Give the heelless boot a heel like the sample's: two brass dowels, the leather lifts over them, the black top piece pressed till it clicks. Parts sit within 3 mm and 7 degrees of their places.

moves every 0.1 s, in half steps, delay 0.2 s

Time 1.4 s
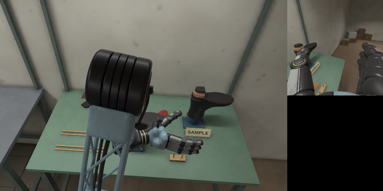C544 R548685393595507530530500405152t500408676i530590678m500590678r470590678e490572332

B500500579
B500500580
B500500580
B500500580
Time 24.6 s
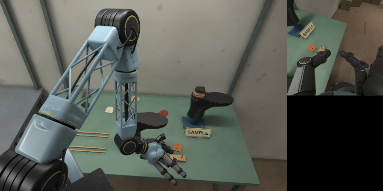C544 R546740389579559514523493403025t500474675i530625657m500523678r470625657e487593418

R556572549500494498500e522566507
R548554575500494500500e500540510
R537540592498494502500e488522511
R524532591498494502500e484512512
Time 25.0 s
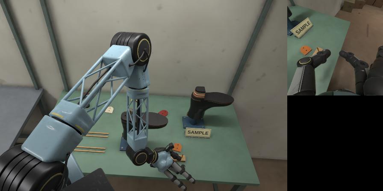C544 R558757395580557518527493404025t500474675i530625657m500523678r470625657e492609420

R516528578e484514512
R508526554500498502500e492518508
R503526530500498502500e499520504
R501516512e500514502
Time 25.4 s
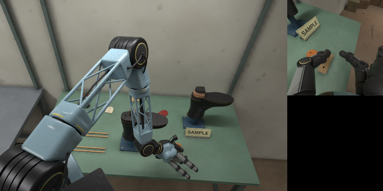C544 R563763412579558520530492405025t500474675i530625657m500523678r470625657e489612422

R498506502e502506500
hold
R500500498
hold
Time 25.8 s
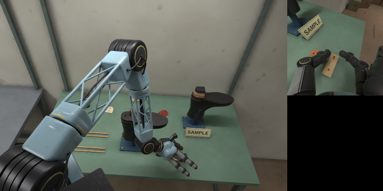C544 R563767416578559521531493405025t500474675i530625657m500523678r470625657e489615422

R500510500t500504500m500496500
R500522498
R500534498t500504500m500496500
R502538500t500504500m500496500
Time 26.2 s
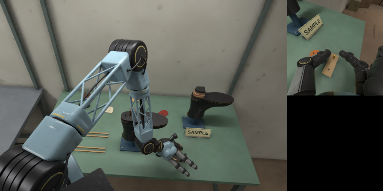C544 R563768416578559521531493405024t500475675i530625657m500522678r470625657e489615422

R500532500t500504500m500496500
R500520498t500504500m500496500
R500510500t500504500m500496500
Rt500504500m500496500
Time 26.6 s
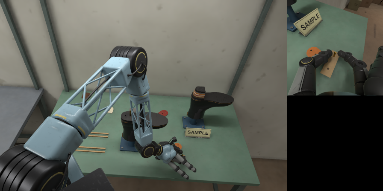C544 R564775416578559521531493405014t500480675i530625657m500517678r470625657e490623423

Rt500504500m500496500
Rt500504500m500496500
Rt500504500m500496500
Rt500503498i500499501m500494497r500499501
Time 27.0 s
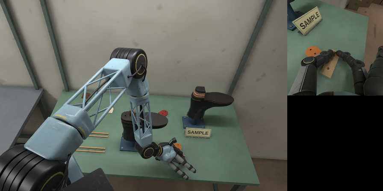C544 R564776416578559521531493405005t500484675i530625657m500513678r470625657e490624423

Rt500509496i500494505m500484492r500494505
Rt500514493i500493506m500476487r500493506
Rt500515493i500492506r500492506
Rt500515493i500492506m500477488r500492506
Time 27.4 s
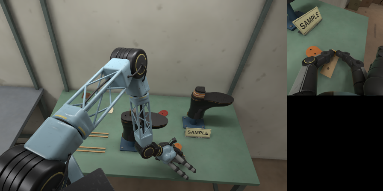C544 R564776416578559521531493405001t500486675i530623658m500510677r470623658e490624423

Ri500492506r500492506
Ri500492505r500492505
R498498500i500492505r500492505
R498492500i500492505r500492505e503492497
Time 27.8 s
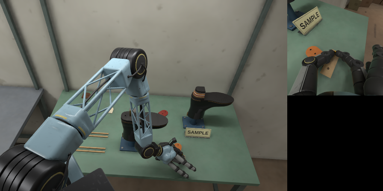C544 R564776416578559521531493405000t500487675i530613666m500510677r470613666e490624423

R500484500i500492505r500492505e502484498
R500474498i500492505r500492505e503474495
R500468498
R499464486
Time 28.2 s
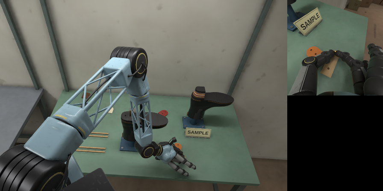C544 R564775416578559521531493405000t500487675i530603672m500510677r470603672e490622423

R495460466500502498500
R488464439501504496500
R483470416503504493500e515494493
R474470403502504491500e515500495
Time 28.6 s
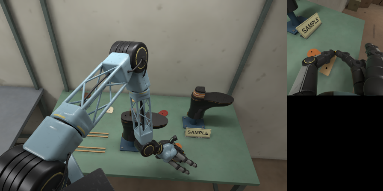C544 R563767412578559520530492405000t500487675i530598676m500510677r470598676e490615422

R462462404502506491500e507502496
R445450420
R433438441501504494500
R428428471501504494500e458456512
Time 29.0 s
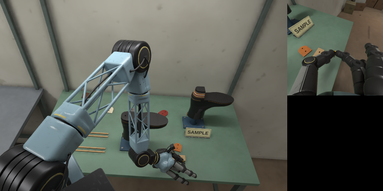C544 R556759391582554518526492404000t500487675i530598676m500510677r470598676e492613421

R423424497
R424420517502502498500
R425420529e425412504
R427422539500502498500e420406498
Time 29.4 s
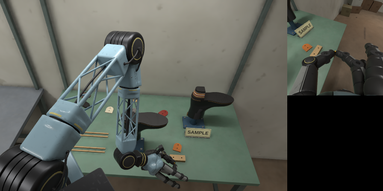C544 R543745386584552517525492403000t500487675i530598676m500510677r470598676e484605422

R428424545e419402487
R429426551500502500500e418398480
R432426554e418396471
R433428558500502500500e420400463
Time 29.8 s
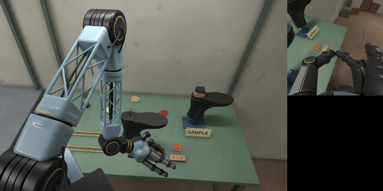C544 R527729393584551516524492403000t500487675i530598676m500510677r470598676e468585422

R434430560498502502500e424402454
R434430562e429406448
R435432566500502502500e436416445
R438436569500504502500e444426443
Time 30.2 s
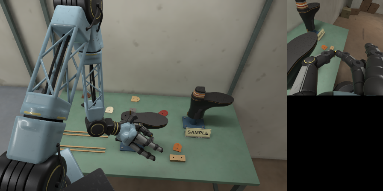C544 R511711406584553515522492403000t500487675i530598676m500510677r470598676e448558411

R438436571498504502500e452432443
R439442575499504504500e462444449
R440450579499504506500e468458458
R441476585499506506500e476486485
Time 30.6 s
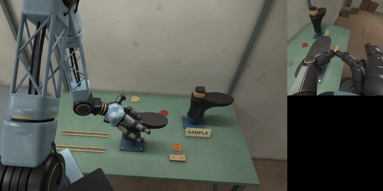C544 R499699418583554513520492402000t500487675i530598676m500510677r470598676e439547402

R445504584499506506500e483514514
R459538565499506504500e488538540
R473560537e491552553
R487560513
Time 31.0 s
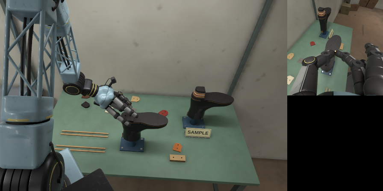C544 R486694435581558509517492402000t500487675i530598676m500510677r470598676e434543398

R493544504500500502500
R498524500
hold
hold
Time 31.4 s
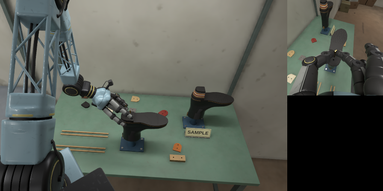C544 R482705441581559507515492401000t500487675i530598676m500510677r470598676e432553407

hold
R498502498
R498506498
R498508498502500502500
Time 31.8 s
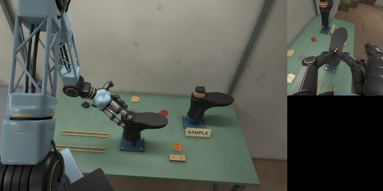C544 R482706441580559507515492401000t500487675i530598676m500510677r470598676e432554408

R498510498
R497510497
R498510498
R498508498
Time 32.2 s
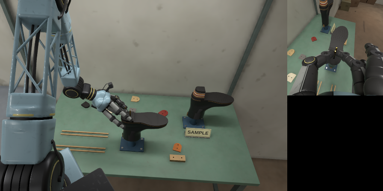C544 R482708440580560508515493401000t500487675i530598676m500510677r470598676e432554409

R498506500
R500504500
R500504500
hold
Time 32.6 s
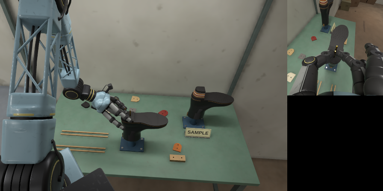C544 R481710440580560508515493401000t500487675i530598676m500510677r470598676e432556410

R500502500
R500504500t500515493i500501499m500478489r500501499
hold
R500506500
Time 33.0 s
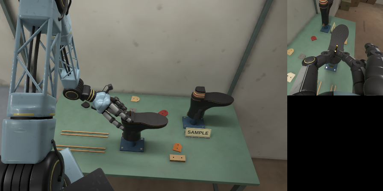C544 R481711440580560508515493401000t500487675i530598676m500510677r470598676e432557410

R500508498i500498501r500498501
R500512498
R500512500
R500508500
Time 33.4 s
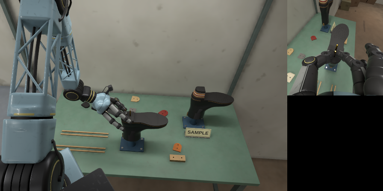C544 R481712440580560508515493401000t500487675i530598675m500510677r470598675e431558411

R500500500
hold
hold
hold
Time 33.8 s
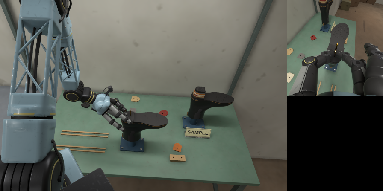C544 R481713440580560508515493401000t500487675i530596676m500510677r470596676e431559412

hold
hold
R500498502t500513494m500480490r500499500
Rt500506497m500491496
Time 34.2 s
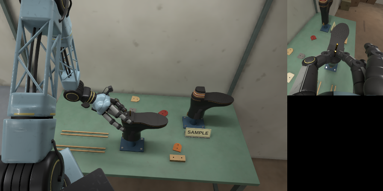C544 R481713440580560508515493401000t500487675i530596676m500510677r470596676e431559412

R500498502t500499500m500499500r500501500
Rm500501500r500501500
R500498500
R500496500t500499500
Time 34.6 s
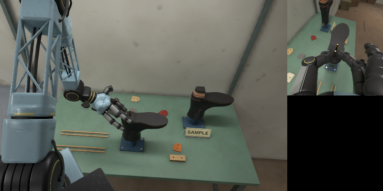C544 R481713440580560508515493401002t500486675i530596676m500511677r470597676e431558412

R500490498t500498500m500501500
R499482496t500494500i500505497m500506500r500505497
R495460495505506505500t500489500i500516491m500512500r500515491
R487440495514516509500t500487500i500517490m500513500r500517490
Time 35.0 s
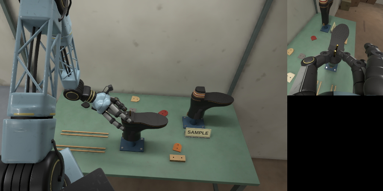C544 R481711440580560508515493401005t500484675i530596676m500513677r470597676e431558411

R470428505535536517500t500487501i500516489m500513501r500516489
R451430521553552525500t500488501i500512490m500512501r500514490
R437444547561560527500t500488500i500510492m500511500r500510492
R433464566561560527500t500487500i500507494m500511500r500507495e503472469
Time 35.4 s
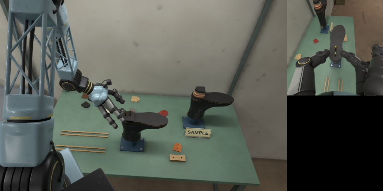C544 R477699440575566505497512401034t500470675i530615664m500528678r470615664e432547402

R429488577559560528500t500487500m500511500e500492492
R430508579556558529500t500490500m500510500r500501499e495506507
R429524575552558529500t500494500i500501499
R427538570548560532500m500503500
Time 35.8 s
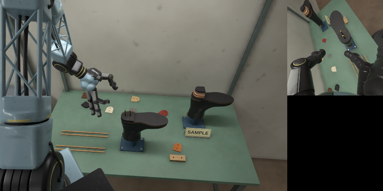C544 R462693454563577507451546426062t500456676i530624657m500541678r470624658e432539394

R428550563545560535500r500503497
R433558556541560536500r500503497
R435564549535562537500
R436568545531562538500r500503497
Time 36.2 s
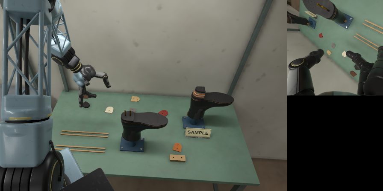C544 R447702468548587510417549474070t500452676i530624657m500545678r470623659e430544399

R438570545529562537500
R442572542527564537500e502546538
R444570541525564537500e504548538
R448570540523564538500e502548536
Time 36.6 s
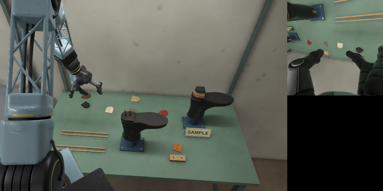C544 R433716478530595512407526525070t500452676i530624657m500545678r470622659e428553407

R450568542521566538500e500550537
R452566542519566539500e502550534
R457564545519566537500e504552534
R463564545517566537500e504556534
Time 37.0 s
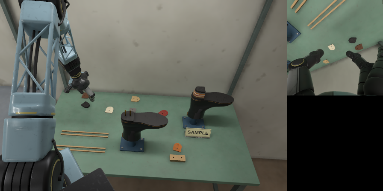C544 R421730488511598518428496569070t500452676i530624657m500545678r470622659e428563415

R465562547515568538500e507558533
R470560548515568538500
R474558549515568538500
R478556550515566538500
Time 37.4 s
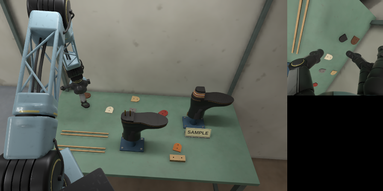C544 R413743498496596527474473593070t500452676i530624657m500545678r470622659e428575422

R482554555515568538500
R486554556513568540500
R489552560513568540500
R494550565515568540500
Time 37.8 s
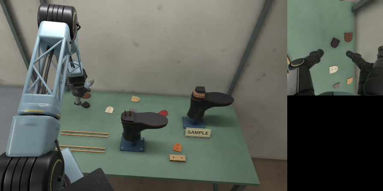C544 R407755511487590542536465587070t500452676i530624657m500545678r470622659e431591430

R493548571518570543500
R497548577518572545500
R496548581518570545500
R494548581518564543500e530606514
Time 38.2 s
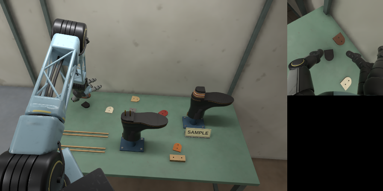C544 R406764525486582556578474557070t500452676i530624657m500545678r470622659e435604433

R493548567516550535500e523606511
R494544548514534526500e516592507
R497536525509518514500
R498526509506508507500
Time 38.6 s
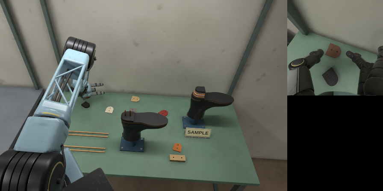C544 R405774542491571570599497516070t500452676i530624657m500545678r470622659e440629437

hold
R500506498
hold
hold
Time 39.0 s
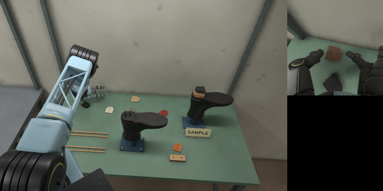C544 R405777543491569572599500512070t500452676i530624657m500545678r470622659e441634437

R502510500t500502500m500498500r500503498
R504520499t500505500m500495500
R502526498t500509500m500491500
R500524498t500511500m500489500
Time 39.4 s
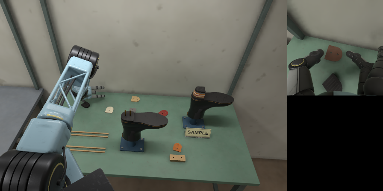C544 R405779543491569572599500512067t500453676i530624657m500544678r470623658e442636437

R500514500t500512500m500489500
Rt500512500m500489500
Rt500512500m500489500
Rt500504499i500499501m500493498r500499501
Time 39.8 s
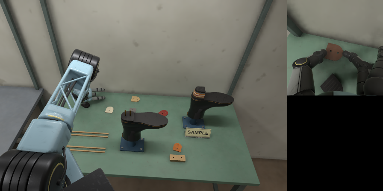C544 R405783543491569572599500512044t500464676i530624657m500532678r470625657e442639437

Rt500510497i500496504m500482494r500494505
Rt500517494i500493506m500472489r500493506
Rt500520493i500492506m500470488r500492506
Ri500492506r500492506
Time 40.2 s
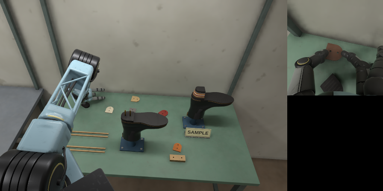C544 R405782543491569572599500512037t500468676i530621660m500529678r470622659e442639437

Ri500492506r500492506
Ri500492505r500492506
Ri500492505
Ri500492505r500492506
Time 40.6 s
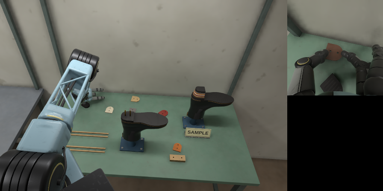C544 R405782543492569572599499512037t500468676i530611668m500529678r470617663e441638437

Ri500492505
R498492500i500492504r500492505
R500478498500504502500i500492504r500492505
R506458490503512503500i500494503r500492505
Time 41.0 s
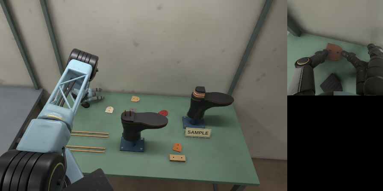C544 R405782543492569572599499512037t500468676i530602673m500529678r470616664e441638437

R514444478502522502500r500492505
R522438462502532502500r500492505
R525436455504538499500r500492505
R530438450504540499500r500492504
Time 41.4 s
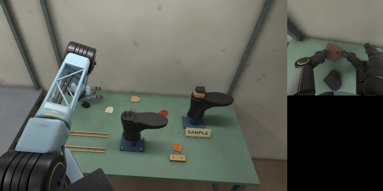C544 R408771538502568573600500498037t500468676i530595676m500529678r470603672e438626437

R532442450502540498500
R532448452502540498500
R529450455503540497500
R529452455503542497500
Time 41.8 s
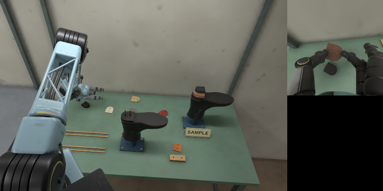C544 R414760529520567572596500473037t500468676i530595676m500529678r470596676e433614435

R530454459502542498500
R526458461500540498500
R525460466502540498500
R526464468502542498500
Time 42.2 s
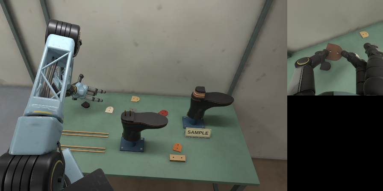C544 R421751519540565565585500447037t500468676i530595676m500529678r470596676e429605433

R524466470500542498500
R523468474500542498500
R521468477500540498500
R520470479500540498500
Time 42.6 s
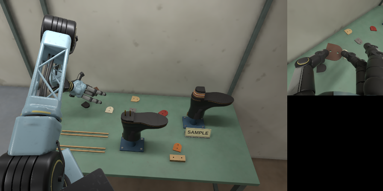C544 R426743512557564551566500425037t500468676i530595676m500529678r470596676e426600432

R520472479500540498500
R520474481500542500500
R521476485500542500500
R521476485500540500500
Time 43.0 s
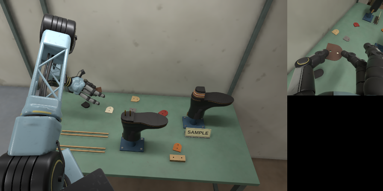C544 R431736507571564530538500408037t500468676i530595676m500529678r470596676e426600432

R521476485498540500500
R521476485498540500500
R524478487500540500500
R522478487500540500500
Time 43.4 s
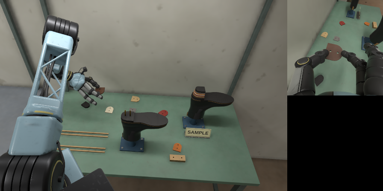C544 R435732503576565510514500401037t500468676i530595676m500529678r470596676e427601432

R521478485500538500500
R523478483500538500500
R525478482500540500500
R527476482500540502500
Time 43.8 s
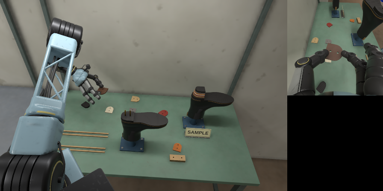C544 R440727500575565489485500401037t500468676i530595676m500529678r470596676e430604433

R527476482500540502500
R530476479500538500500
R530476477500538500500
R531476475500540502500
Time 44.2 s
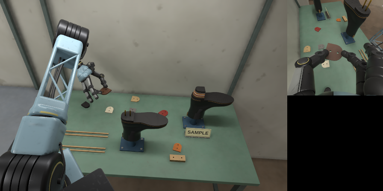C544 R445722495568566468457500410037t500468676i530595676m500529678r470596676e435606434

R534474470500540502500
R540472467500540502500
R541470462500540502500
R542468458500540502500
